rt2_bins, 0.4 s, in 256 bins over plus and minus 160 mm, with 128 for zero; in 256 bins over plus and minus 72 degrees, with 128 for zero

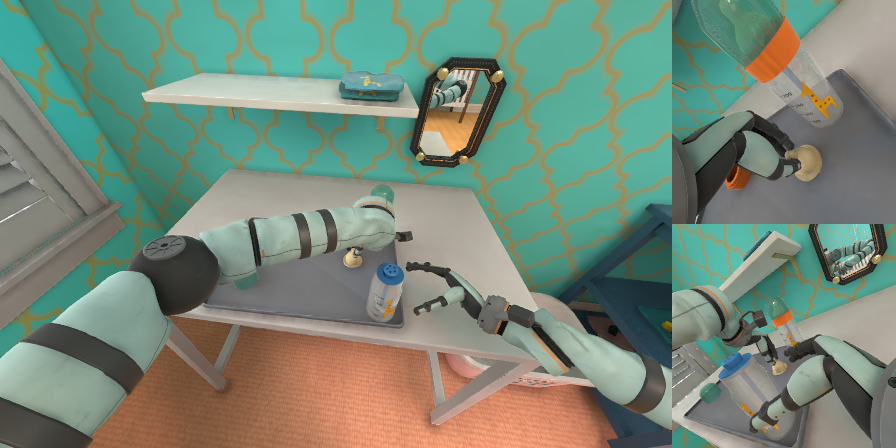R 464 -195 98, 18 95 -26, 98 -19 0, 81, tips 13 -10 103, 18 89 104, 3 90 105. L 614 -102 46, 0 0 -100, -98 -17 0, 13, tips 13 -26 105, 18 -52 105, 3 -52 105. Camera 219 -11 486, 75 -8 -66, -9 -100 2

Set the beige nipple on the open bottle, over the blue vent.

0 128 128 128 128 128 128 0 128 128 128 128 128 128 128 128 128 128 128 128 128 128 128 255 128 126 128 128 131 128 128 133 128
